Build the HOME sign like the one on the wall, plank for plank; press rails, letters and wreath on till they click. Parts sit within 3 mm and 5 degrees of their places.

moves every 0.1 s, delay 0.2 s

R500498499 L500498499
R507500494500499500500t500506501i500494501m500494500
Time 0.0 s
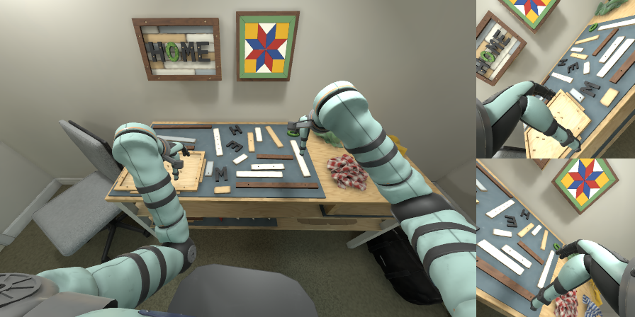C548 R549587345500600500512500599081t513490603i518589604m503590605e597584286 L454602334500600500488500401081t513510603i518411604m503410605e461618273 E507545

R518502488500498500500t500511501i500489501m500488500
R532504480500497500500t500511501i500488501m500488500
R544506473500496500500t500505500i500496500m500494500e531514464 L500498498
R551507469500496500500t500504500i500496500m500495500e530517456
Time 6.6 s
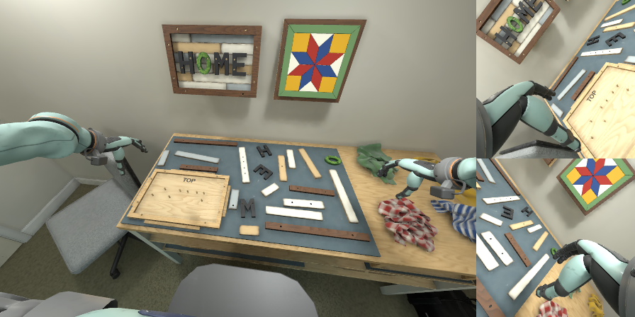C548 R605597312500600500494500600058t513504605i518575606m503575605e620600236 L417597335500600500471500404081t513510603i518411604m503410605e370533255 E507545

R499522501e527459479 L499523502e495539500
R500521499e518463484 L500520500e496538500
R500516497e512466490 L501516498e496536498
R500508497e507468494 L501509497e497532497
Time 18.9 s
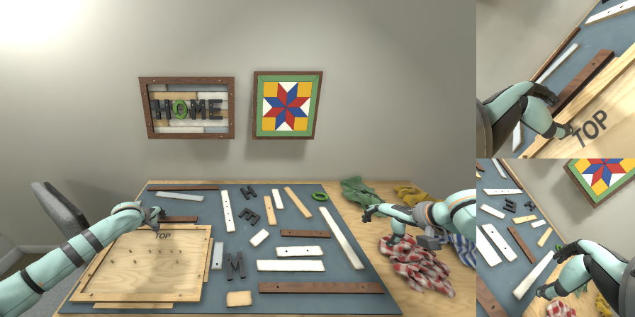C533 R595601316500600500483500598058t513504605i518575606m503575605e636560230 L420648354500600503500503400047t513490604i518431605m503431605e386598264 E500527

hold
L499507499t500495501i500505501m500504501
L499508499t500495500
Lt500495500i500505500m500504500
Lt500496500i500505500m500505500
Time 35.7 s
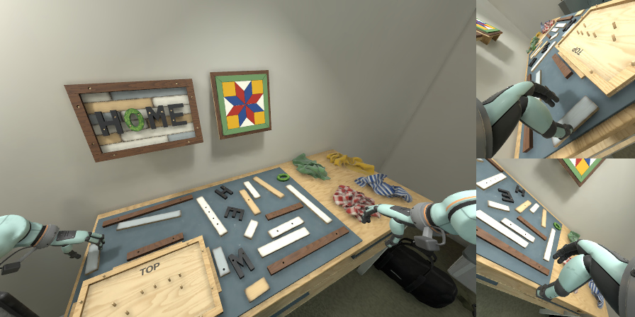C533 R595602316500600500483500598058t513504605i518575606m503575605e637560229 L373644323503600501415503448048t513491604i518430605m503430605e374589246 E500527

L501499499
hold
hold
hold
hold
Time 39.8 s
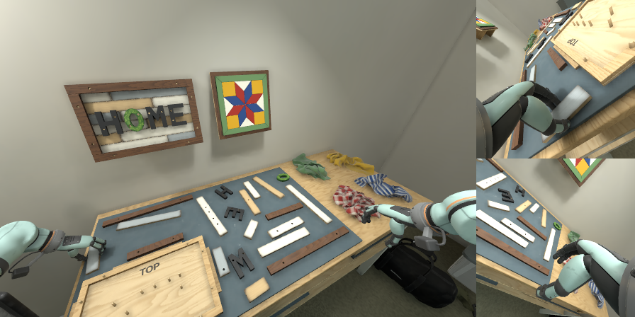C533 R595602316500600500483500598058t513504605i518575606m503575605e637560229 L372651324502600501415502448030t513482604i517440605m503440605e377593249 E500527

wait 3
L500489499
L500479499
L500477498
L501481498
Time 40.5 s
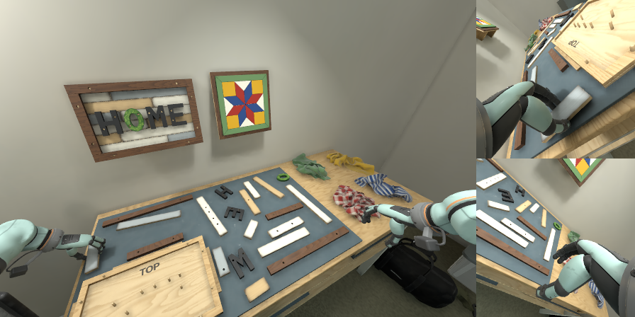C533 R595602316500600500483500598058t513504605i518575606m503575605e637560229 L372648324502600501415502448030t513482604i517440605m503439605e376592248 E500527

L500488499
hold
hold
hold
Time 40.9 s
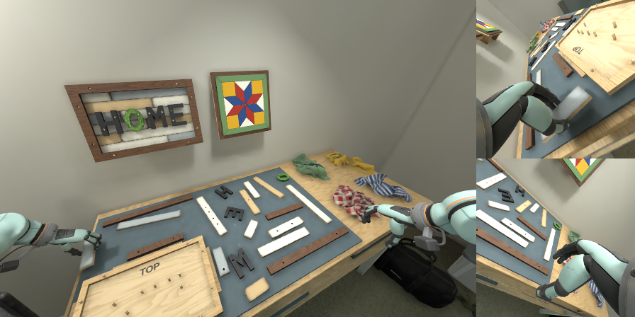C533 R595602316500600500483500598058t513504605i518575606m503575605e637560229 L372642324502600501415502448030t513482604i517440605m503439605e374589247 E500527

hold
B499495505
B498486514
B497476523
B496467531
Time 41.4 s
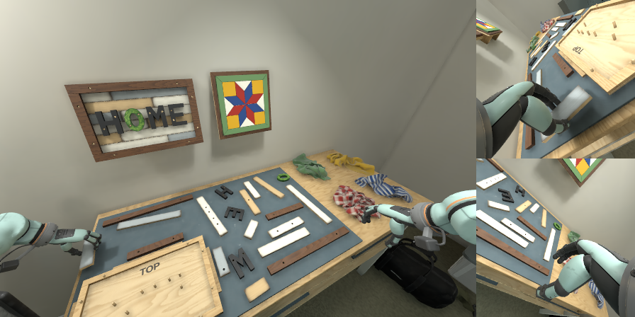C533 R595602316501600500483500598058t513504605i518575606m503575605e638560229 L373642324502600501415502448030t513482604i517440605m503439605e375589246 E500527

B495458539
B495450546
B495444552
B495440557
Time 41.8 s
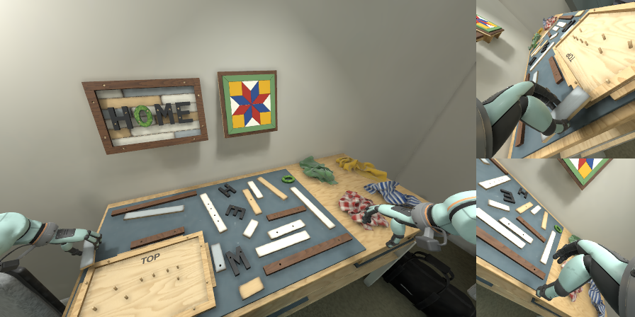C533 R596602316501600500483500598058t513504605i518575606m503575605e638561229 L373642324502600501415502448030t513482604i517440605m503439605e375588246 E500527

B494437561
B494435562
L501498499 B494434562
B495436561
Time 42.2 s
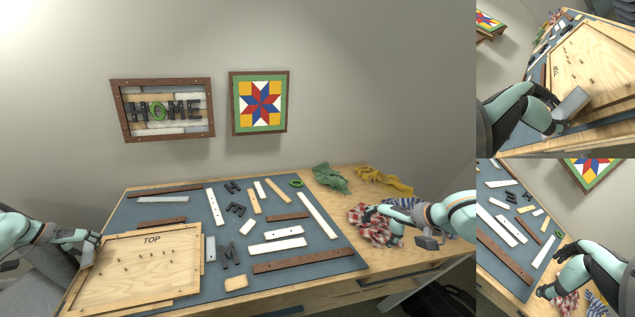C533 R595602316500600500483500598058t513504605i518575606m503575605e637560230 L372642325502600501415502448030t513482604i517440605m503439605e374589247 E500527

B495439558
B495443554
B495449549
B495455542
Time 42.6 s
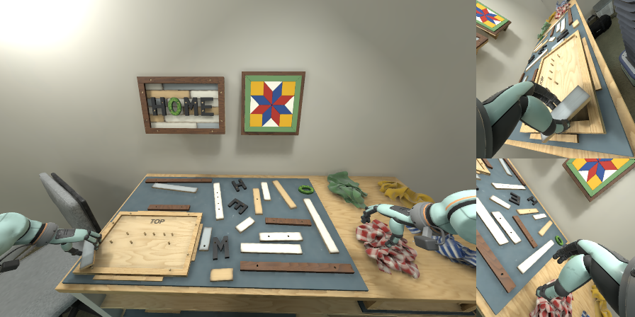C533 R595602316500600500483500598058t513504605i518575606m503575605e636560230 L372642325502600501415502448030t513482604i517440605m503439605e374589247 E500527

B496463534
B497473526
B498483517
B499492508
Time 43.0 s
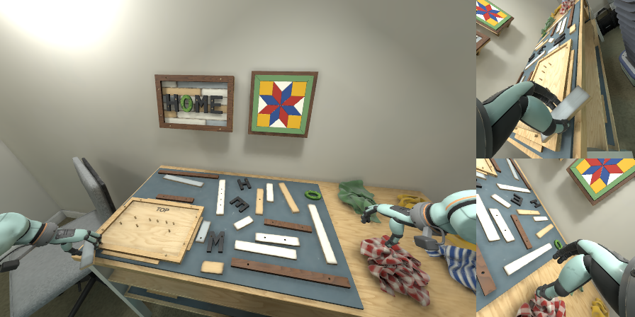C533 R595603316500600500483500598058t513504605i518575606m503575605e636560230 L372641325501600501415502448030t513482604i517440605m503439605e373589247 E500527

hold
hold
hold
hold
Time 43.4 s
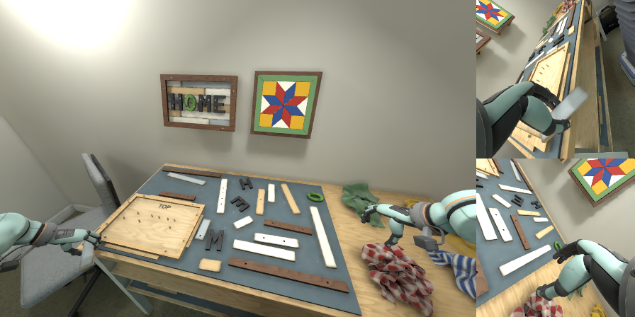C533 R595602316500600500483500598058t513504605i518575606m503575605e636560230 L372642324502600501415502448030t513482604i517440605m503439605e373589247 E500527

hold
hold
hold
hold
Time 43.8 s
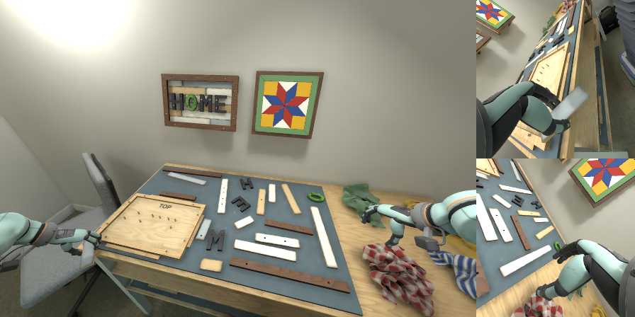C533 R595602316500600500483500598058t513504605i518575606m503575605e637560229 L372642324502600501415502448030t513482604i517440605m503439605e374589247 E500527

L507493501499497500500
L517487502498493500500
L526489503498489501500
L532494505497486501500
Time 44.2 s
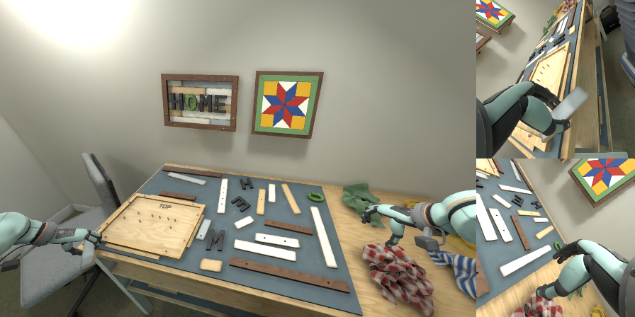C533 R595602316500600500483500598058t513504605i518575606m503575605e637560229 L374641325502600500416502446030t513482604i517440605m503439605e374588246 E500527

L539496507496484501500
L545498508496481501500
L550499509496478502500
L554499509495477503500
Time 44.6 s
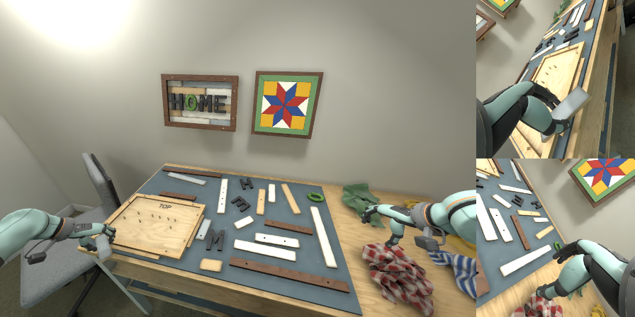C533 R595602316500600500483500598058t513504605i518575606m503575605e637560229 L387638327500600495429497430030t513482604i517440605m503439605e372586243 E500527

L555498509495477503500e508505522
L554499509496478503500e514513527
L549502509497481503500
L543505508498485502500
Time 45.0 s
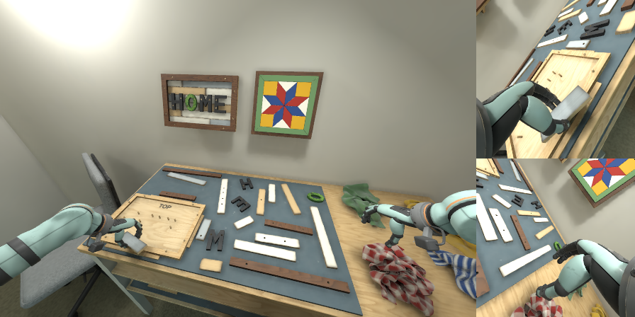C533 R595602316500600500483500598058t513504605i518575606m503575605e637560229 L411638331498599487457487411030t513482604i517440605m503439605e373585249 E500527

L532507506499491501500
L520507503
L509504500500499500500
L502500499
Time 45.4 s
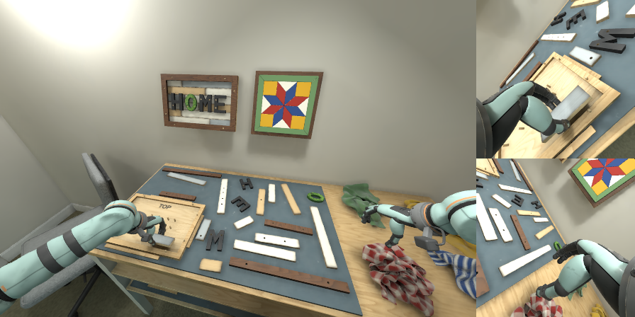C533 R595602316500600500483500598058t513504605i518575606m503575605e636560229 L429641335497598483478483404030t513482604i517440605m503439605e381592260 E500527

L500499499
hold
hold
L500502500499500499500
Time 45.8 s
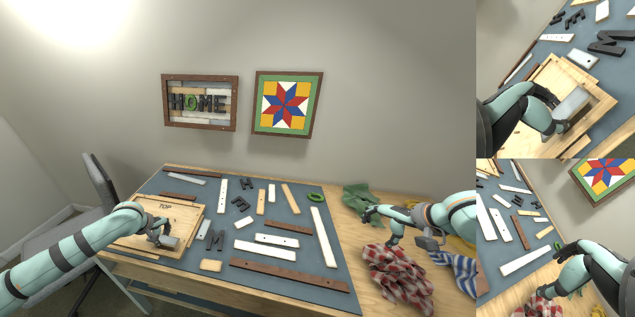C533 R595602316500600500483500598058t513504605i518575606m503575605e637560229 L432643335497598483479483404030t513482604i517440605m503439605e383594262 E500527

L500506500497500499500
L500508500
L500508500
L499507499
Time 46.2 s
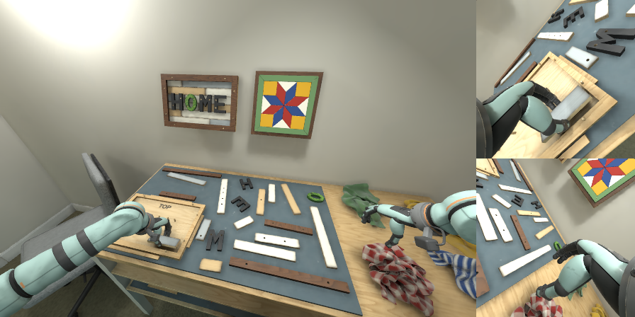C533 R595602316500600500483500598058t513504605i518575606m503575605e636560229 L432645335498598480479480404030t513482604i517440605m503439605e383594262 E500527

L500505498
L502503498
L504501498
hold
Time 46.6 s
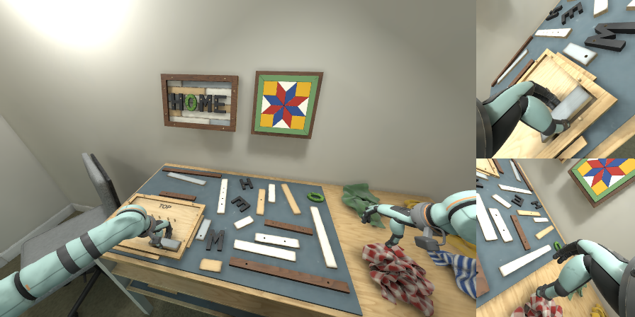C533 R595602316500600500483500598058t513504605i518575606m503575605e637560229 L432648335498598480479480404030t513482604i517440605m503439605e384596262 E500527

hold
hold
Lt501494499i500504500m500503500
Lt501500500i500500501m500501500
Lt500501500i500499500m500499500
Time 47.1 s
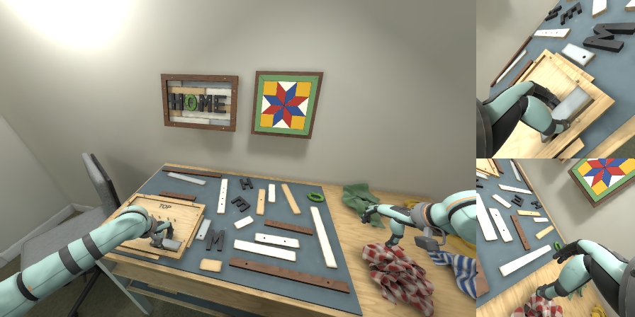C533 R595602316500600500483500598058t513504605i518575606m503575605e637560229 L433649335498598480479480404030t513482604i517440605m503439605e385597262 E500527

Lt500502500i500499499m500498499
Lt500502500i500498499m500497500
Lt500503500i500497500m500497500
Lt500504500i500495500m500496500
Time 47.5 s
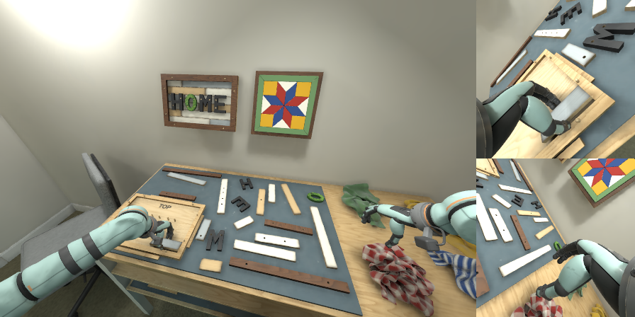C533 R595602316500600500483500598058t513504605i518575606m503575605e637560229 L433649335498598480479480404034t513484604i517438605m503438605e385597262 E500527

Lt500503500
Li500498500
hold
hold
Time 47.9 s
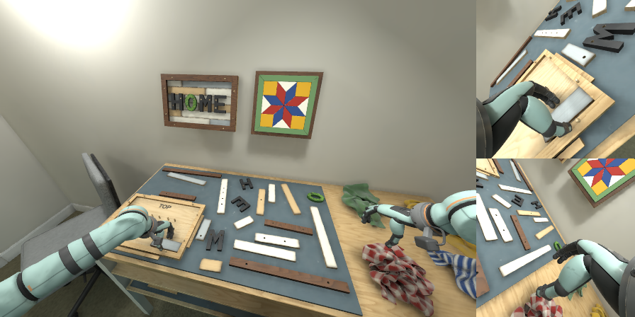C533 R595602316500600500483500598058t513504605i518575606m503575605e636560229 L433648335498598480479480404042t513488604i517433605m503433605e385597262 E500527

L500498499
L500497498
L499497498
L499498497
L499498495
L498498494
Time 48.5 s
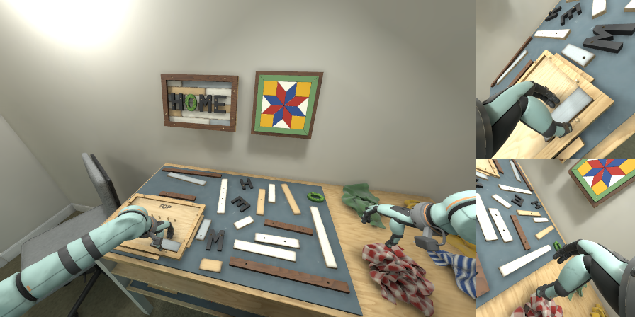C533 R595602316500600500483500598058t513504605i518575606m503575605e636560229 L433648335498598480479480404042t513488604i517433605m503433605e385596262 E500527

L498499494
L499499495
L499499497
L499499499
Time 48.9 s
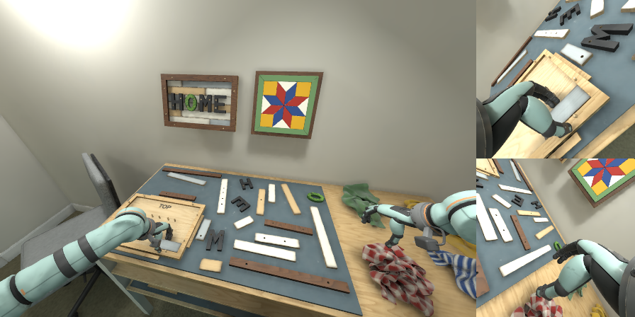C533 R595602316500600500483500598058t513504605i518575606m503575605e636560229 L433648333498598480479480404042t513488604i517433605m503433605e383596260 E500527

L500498502
L501491502502500500500m501501500
L500479501505500499500
L499476499509500499500
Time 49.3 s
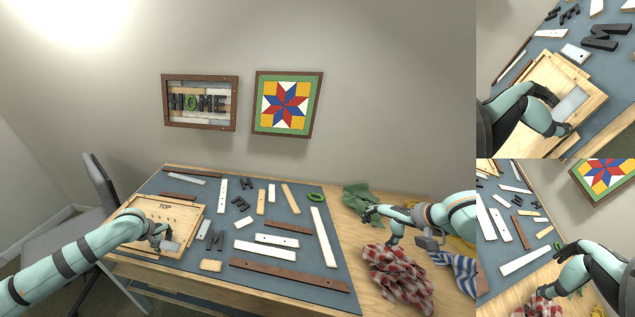C533 R595602316500600500483500598058t513504605i518575606m503575605e636560229 L433648333498598480479480404042t513488604i517433605m503433605e383596260 E500527

L500481497514500498500
L500488497513500499500
L499494498507500500500m499500500
hold
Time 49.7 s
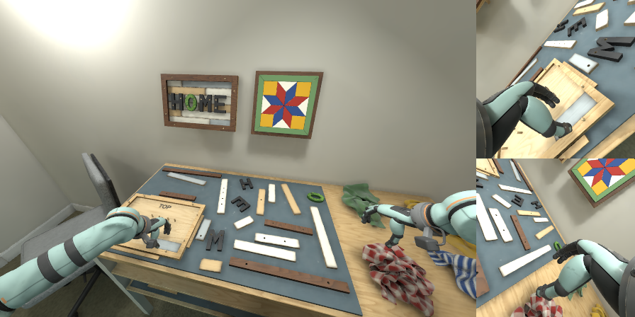C533 R595602316500600500483500598058t513504605i518575606m503575605e636560229 L433640333500600494479494402042t513488604i517433605m504433605e380594256 E500527

L500499500
hold
L507499499
L520499498
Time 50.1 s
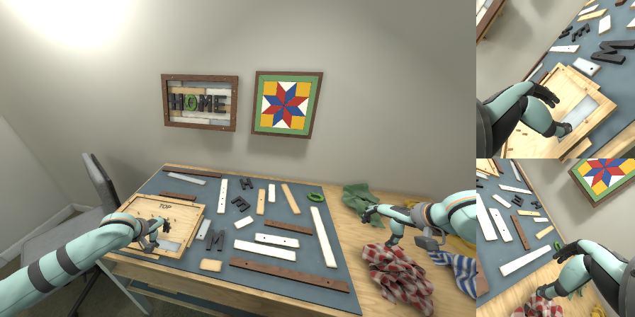C533 R595602316500600500483500598058t513504605i518575606m503575605e637560229 L433638334500600500479500402042t513488604i517433605m503433605e380594254 E500527

L536498497
L550498497
L558499497501500499500
L561498496
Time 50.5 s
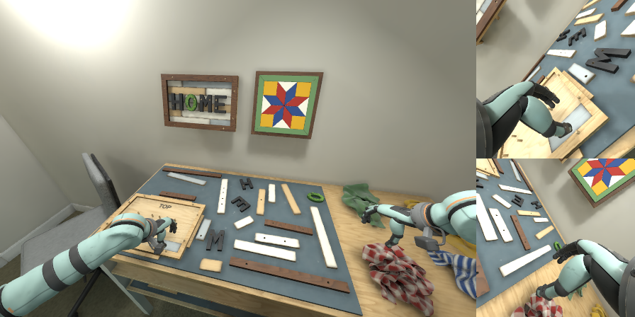C533 R595602316500600500483500598058t513504605i518575606m503575605e637560229 L442638333500600500479500402042t513488604i517433605m503433605e384598258 E500527

L562498496
L562498496
L561498496
L561498496
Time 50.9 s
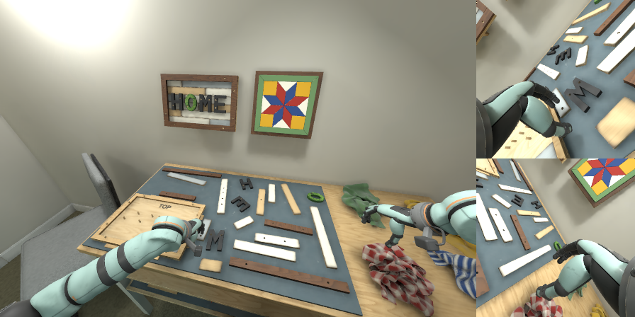C533 R595602316500600500483500598058t513504605i518575606m503575605e636560229 L469638332500600501479501402042t513488604i517433605m503433605e401608270 E500527

L561499496
L561499496501500499500
L558501496
L552506496
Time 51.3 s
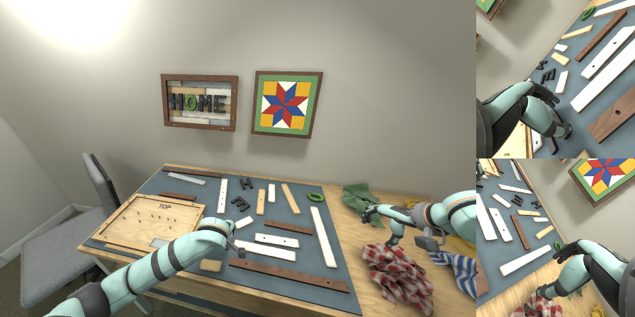C533 R595602316500600500483500598058t513504605i518575606m503575605e636560229 L496638331500600500479500402042t513488604i517433605m503433605e425613278 E500527

L541510497e534495506
L528513498e522495504
L515511499501501499500
L504504499
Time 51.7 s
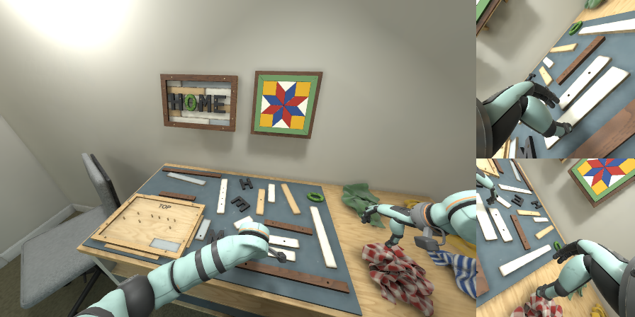C533 R595602316500600500483500598058t513504605i518575606m503575605e636560229 L520641330500600501479501402042t513488604i517433605m503433605e445613282 E500527

hold
hold
hold
hold
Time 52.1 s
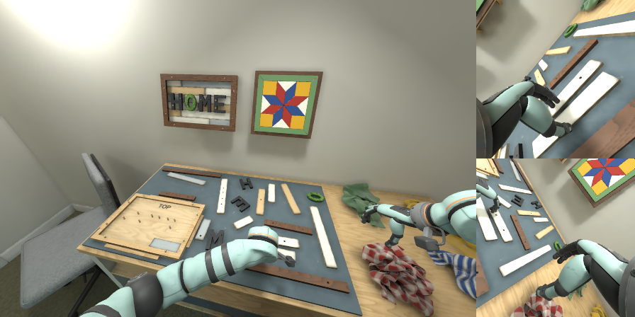C533 R595602316500600500483500598058t513504605i518575606m503575605e636560229 L524644329501600502478502402042t513488604i517433605m503433605e448612282 E500527

hold
hold
L498498499
hold
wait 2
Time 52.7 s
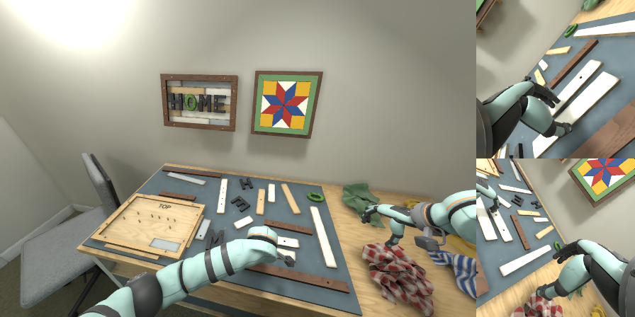C533 R595602316500600500483500598058t513504605i518575606m503575605e636560229 L524644329501600502478502402042t513488604i517433605m503433605e448612282 E500527

L499501498500499500500
L499504497
L498507496500500501500
L498508497
L499507499
